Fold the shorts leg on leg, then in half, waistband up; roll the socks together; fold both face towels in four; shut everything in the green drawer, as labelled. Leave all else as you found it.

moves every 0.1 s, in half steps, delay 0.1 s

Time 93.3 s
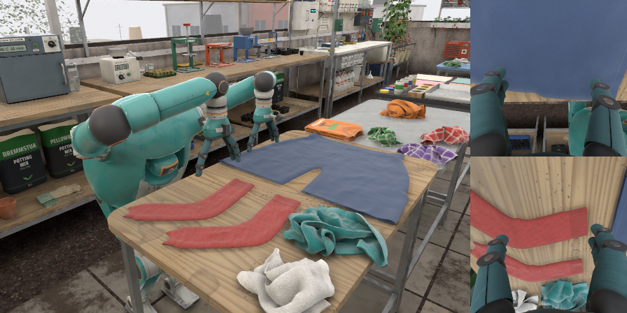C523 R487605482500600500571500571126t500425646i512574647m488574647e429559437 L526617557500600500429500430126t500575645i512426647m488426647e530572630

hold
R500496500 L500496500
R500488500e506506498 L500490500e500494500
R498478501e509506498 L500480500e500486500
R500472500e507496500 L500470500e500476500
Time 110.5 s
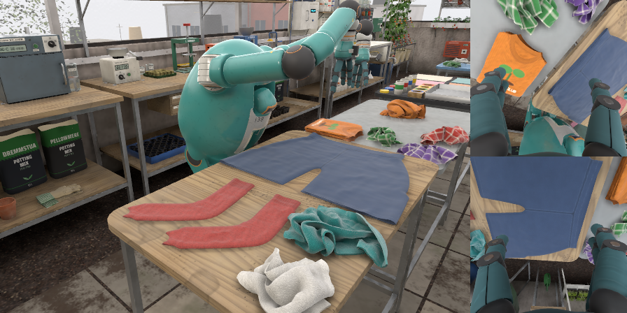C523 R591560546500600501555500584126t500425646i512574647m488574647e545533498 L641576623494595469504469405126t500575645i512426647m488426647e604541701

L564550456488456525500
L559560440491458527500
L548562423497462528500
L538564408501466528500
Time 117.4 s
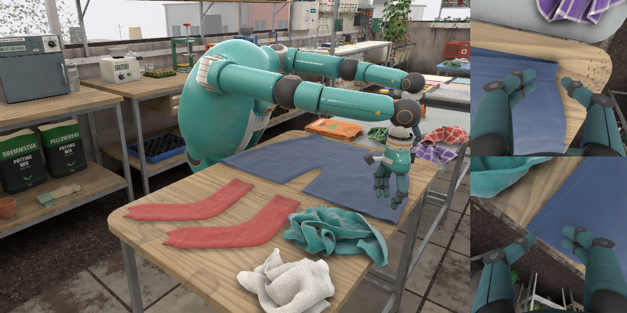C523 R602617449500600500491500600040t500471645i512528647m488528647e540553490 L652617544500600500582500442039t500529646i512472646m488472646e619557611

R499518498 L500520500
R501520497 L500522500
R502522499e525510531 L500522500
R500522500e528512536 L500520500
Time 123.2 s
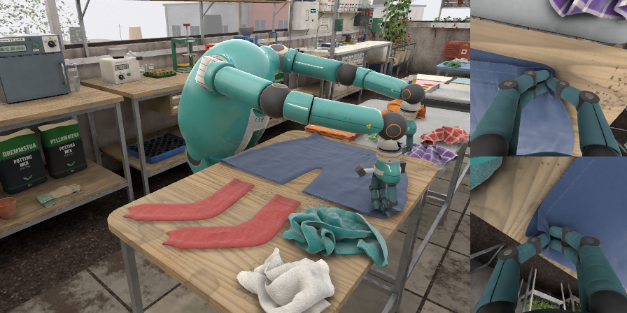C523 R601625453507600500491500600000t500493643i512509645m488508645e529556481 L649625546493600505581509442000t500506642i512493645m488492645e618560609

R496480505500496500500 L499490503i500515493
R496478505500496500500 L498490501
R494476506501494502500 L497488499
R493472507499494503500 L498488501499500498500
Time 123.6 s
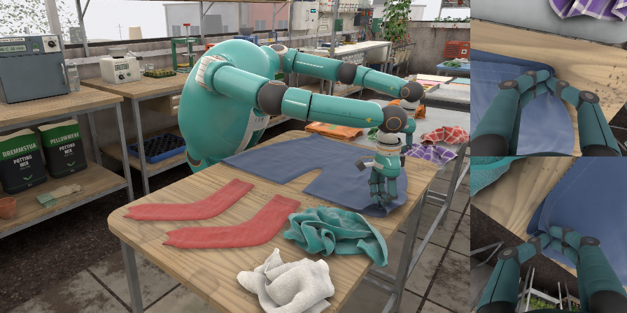C523 R600620454507600500487500599000t500493643i512509645m488508645e527553479 L648623546493600504581508442000t500506642i512493645m488492645e619559610

R491468508499494503500 L497486502
R489466509501492502500 L496484505499500498500
R486464512501490502500i500485493 L495482503499502498500
R484462513499488503500m500486494 L495482503
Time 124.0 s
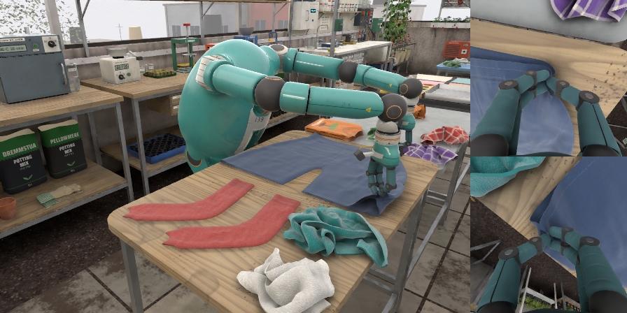C523 R598613456505600501482500598000t500495642i512508645m488507644e523549477 L648620547495600504581506441000t500506642i512493645m488492645e620558613

R482458516498486504500 L494482506499500498500
R480456518498484504500 L494482506499502498500
R477456520499484503500 L493480507499502498500
R474458522501486504500e479470490 L492478505499502498500
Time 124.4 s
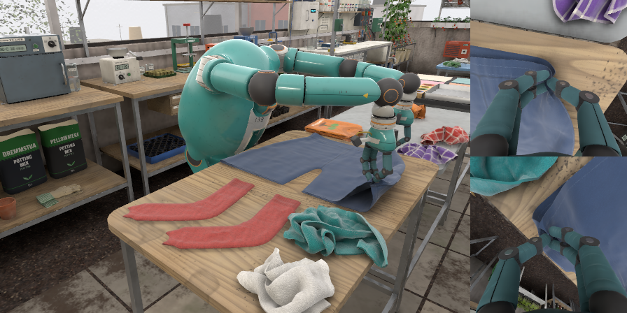C523 R594603460503600500471501596000t500495642i512508645m488506644e519545474 L646615548496600503580505440000t500506642i512493645m488492645e622556617

R472458523501486504500 L490480507499502498500
R473460525499484503500 L491480508497502499500
R473466525499484503500 L491482508
R473468525501486502500 L491482508499502498500
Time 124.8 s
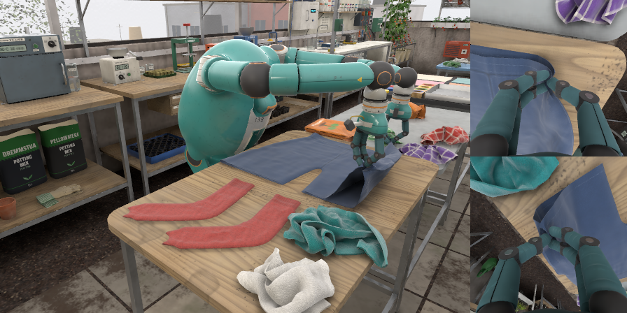C523 R588594465501600500460501592000t500495642i512508645m488506644e513539472 L644611549497600501579503439000t500506642i512493645m488493645e623554621

R473470525501486502500 L491482508
R473472525500486500500 L491484508499502498500
R474476522500488500500 L491486508
R474478522501490502500i500485493 L491486508500502500500
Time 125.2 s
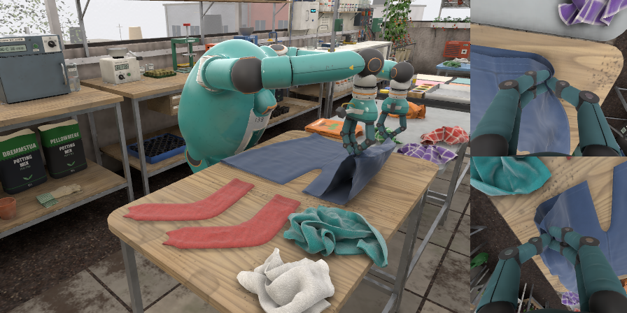C523 R582588470500600499451501587000t500495642i512508645m488506644e507536470 L642607551499600501578501438000t500506642i512493645m488493645e624553624

R477482520501490502500 L493488507
R480484518500492500500 L493490504
R482488516500492500500 L493492504499502498500
R484490515500494500500 L494492506
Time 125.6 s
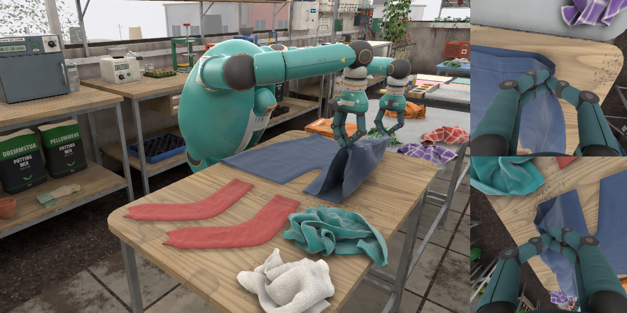C523 R577584475500600499445501583000t500495642i512508645m488506644e503534469 L641605552499600501578501437000t500506642i512493645m488493645e625552626

R485492514501494502500 L496494505
R486492512 L498494504
R489492509500496500500 L497494502
R491494508500496500500 L497496502
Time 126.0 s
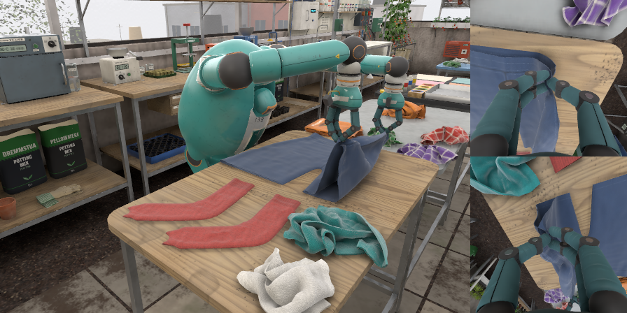C523 R574582478500600500442500581000t500495642i512508645m488506644e501534469 L640603553500600500578500437000t500506642i512493645m488493645e625551627

R494496506 L497498502
hold
hold
hold
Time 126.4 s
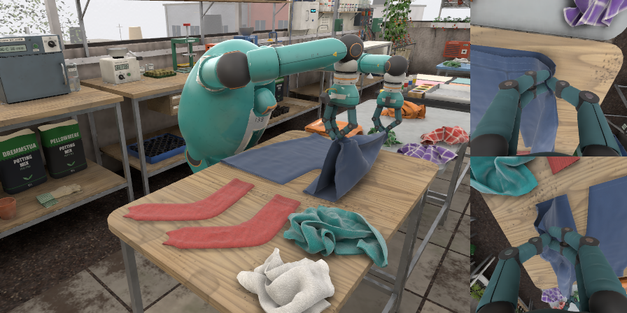C523 R573582479499600500441500580000t500495642i512508645m488506644e500533469 L639603554499600500578501437000t500506642i512493645m488493645e625551627

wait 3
B497500500
B489502500
L498498501499500498500 B476504500
R495496503499498498500 B462506500
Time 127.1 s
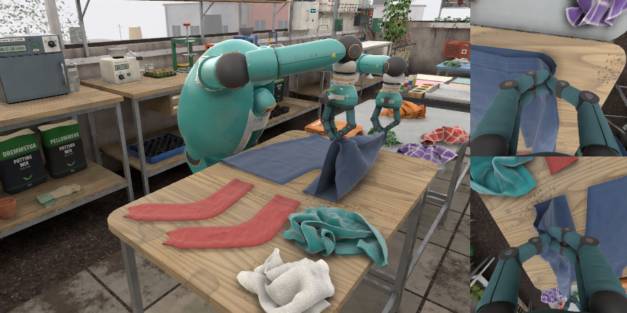C523 R570582481499600500441499580000t500495642i512508645m488506644e497533472 L636603556499600500577501437000t500506642i512493645m488493645e621551631

B451507500
R493496504 B444508499
B441509499
B440510500
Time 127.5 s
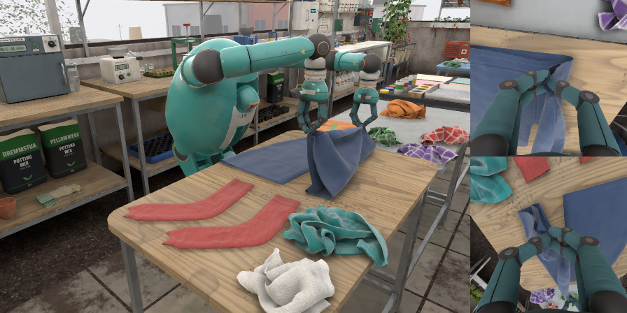C523 R551582497500600500440500580000t500495642i512508645m488506644e478534488 L618603572500600500577500437000t500506642i512493645m488493645e604551647

B445509500
B450508500
B459506500
B472504500
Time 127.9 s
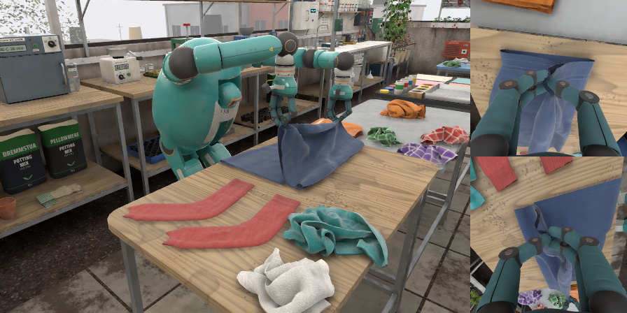C523 R534581513500600499440501580000t500495642i512508645m488506644e462533503 L600602588500600500577499437000t500506642i512493645m488493645e587551662

B486502499
hold
hold
hold
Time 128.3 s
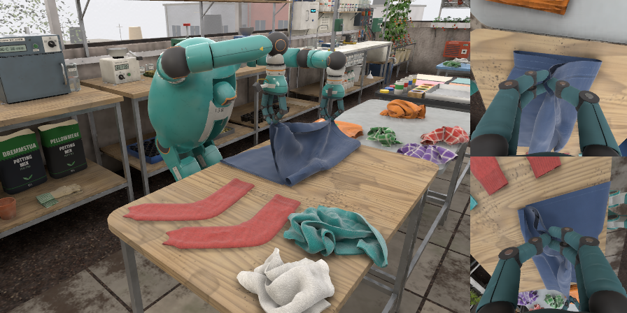C523 R532582515500600500440500580000t500495642i512508645m488506644e459533505 L598603590500600500577500437000t500506642i512493645m488493645e584551664

hold
hold
hold
hold
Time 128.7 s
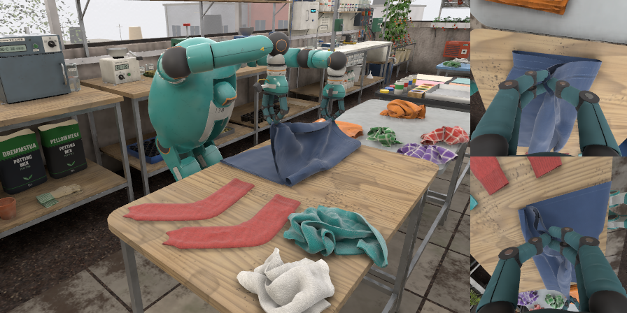C523 R531582515500600500440500580000t500495642i512508645m488506644e459533505 L598603590500600500577500437000t500506642i512493645m488493645e584551664

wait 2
R500500500 L500502500
R500504500 L500504500
Re499490503 Le493492500
R500504500e497480507 L500502500e487482499
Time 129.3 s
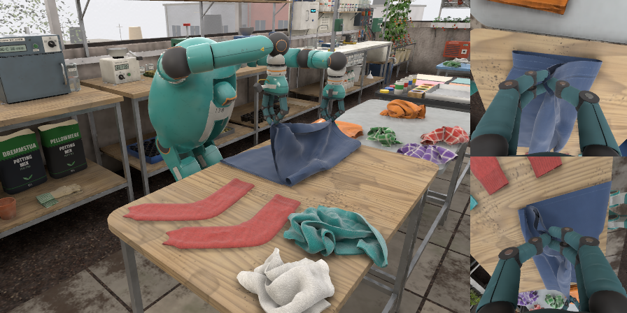C523 R531582515500600500440500580000t500495642i512508645m488506644e459533506 L598604590500600500577500437000t500506642i512493645m488493645e584551664

Re498474511 L500500500500500500500e481476496
R498508501501500502500e499476513 Le478480495
Re497470517 Le472472494
R500504500e498474518 Le470474494
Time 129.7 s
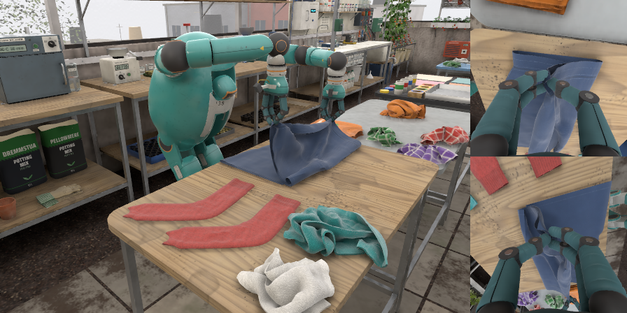C523 R531582515500600500440500580000t500495642i512508645m488506644e458527508 L598603590500600500577500437000t500506642i512493645m488493645e579545663

R500500500e499476520 L499500503e468476492
R500502500e499480517 L499502503e471482493
R500498500e497484514 L500498500e477484494
Re498492508 L500500500e488492496
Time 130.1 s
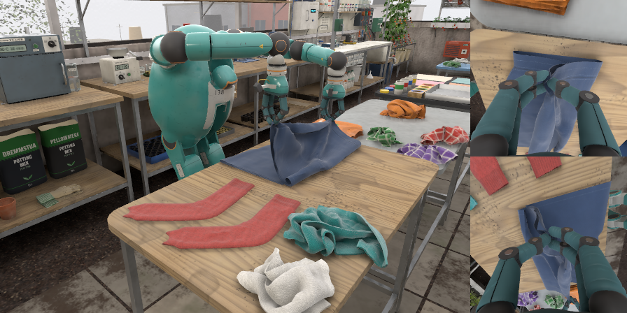C523 R532582515500600500440500580000t500495642i512508645m488506644e458522512 L598603590500600500577500437000t500506642i512493645m488493645e573540661

Le496498501
L500500500
R503494501499500498500 L502496499499500498500
R500494500
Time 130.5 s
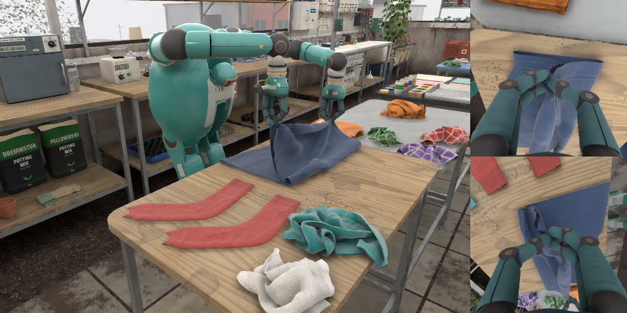C523 R531582515499600500440500580000t500495642i512508645m488506644e458522513 L598604590500600500577500437000t500506642i512493645m488493645e572540661

L500494500
R500498500
hold
R498500504499498498500 L498500501499500498500
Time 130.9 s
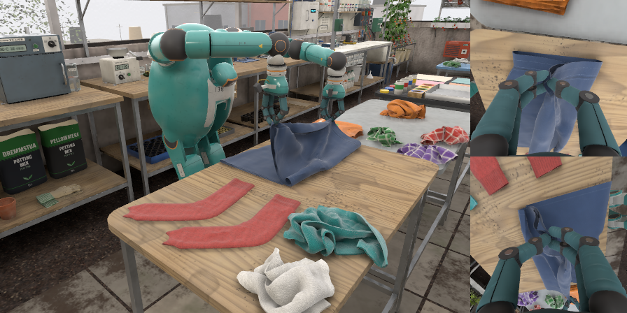C523 R531582515500600500440500580000t500495642i512508645m488506644e457522513 L598603590500600500577500437000t500506642i512493645m488493645e572540661

R493500507498496497500 L498500504
R489502509496496498500 L496500505498502497500
R487504509496496498500 L496500505496502498500
R487506509496494498500 L496502505496500498500
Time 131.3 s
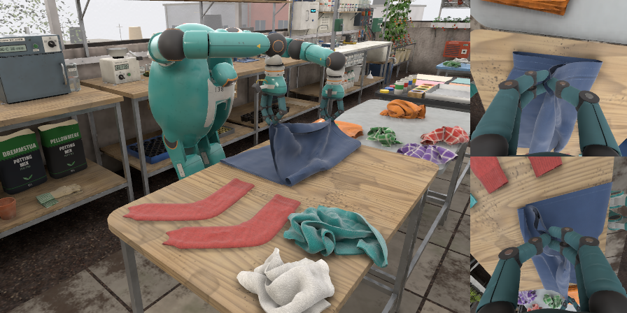C523 R530583517502600498438503578000t500495642i512508645m488506644e455522512 L597603590502600498577497436000t500506642i512493645m488493645e573540664

R488504510496494498500 L496502505497500495500
R485506514496494498500 L494502506497502495500
R483508514495492496500 L493504507495502496500
R482510517495490496500 L493504507494502494500
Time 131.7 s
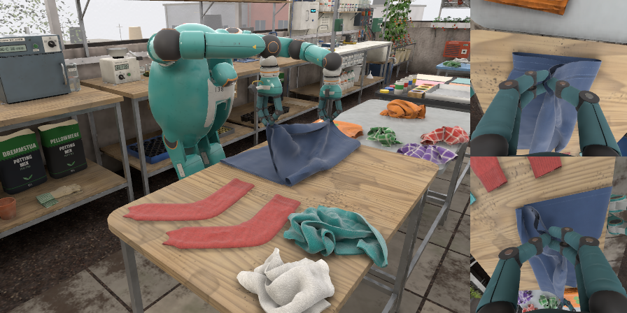C523 R527584519504600495434506575000t500495642i512508645m488506644e451522511 L596604592505600496576493436000t500506642i512493645m488493645e574541668

R480512518494490494500 L493504507493502493500
R477514520494490494500 L492506510495502492500
R475518521494488494500 L492508510495502492500
R474520522493488493500 L492508510493504493500
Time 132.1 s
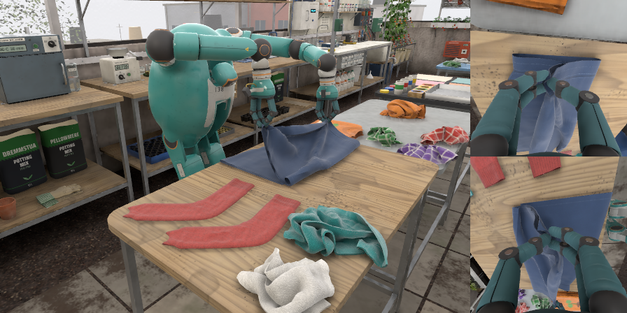C523 R522587523508599491429513569000t500495642i512508645m488506644e445522510 L595605593510599491575486435000t500506642i512493645m488493645e576542674

R472522523491488494500 L491510511492504491500
R472524523491486494500i500485493 L489510512492504491500
R472524523490486492500 L489510512491504489500
R470528524488486493500 L489512512491502489500
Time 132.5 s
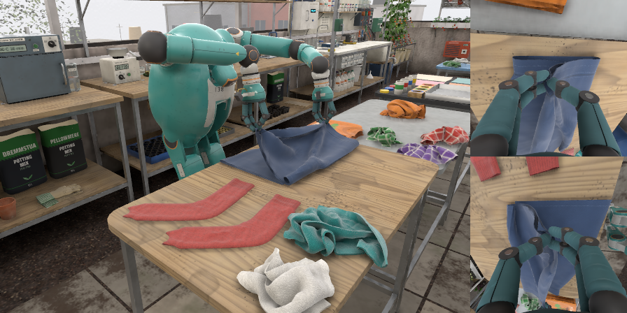C523 R517592528515598485423521561000t500495642i512508645m488506644e440523509 L593608596516597484571477434000t500506642i512493645m488493645e576543681

R472532526487486494500 L489512512491502489500
R472536526486488493500t500517491 L488514510491504489500
R470538524486488493500 L488514510491504489500
R472540523487488494500 L489514512492504491500
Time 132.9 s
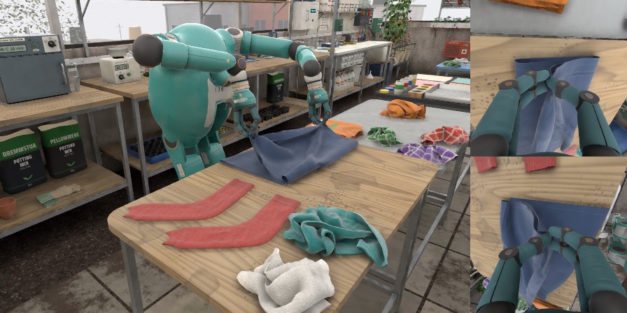C523 R510600534522595477419531550000t500495642i512508645m488506644e437527508 L590611598524594476567467434000t500506642i512493645m488493645e576545687

R475538521488488493500t500517490i500484492m500486493 L491514511493502490500
R477538520488488493500 L489516509492502488500
R480536518488488493500 L491514508491504489500
R482534517487488494500 L492514510492504491500
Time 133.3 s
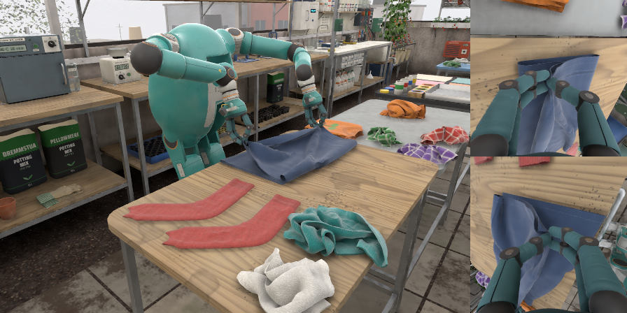C523 R505608538529591471417539539000t500496642i512508645m488506644e436533508 L588614600530590470563457435000t500506642i512493645m488493645e576548692

R483530514487490494500 L491514508495502492500
R486526512489492495500 L493514507495502492500
R487526509491494497500 L494512506495502492500
R489524509491494497500t500517490 L494512506496502493500
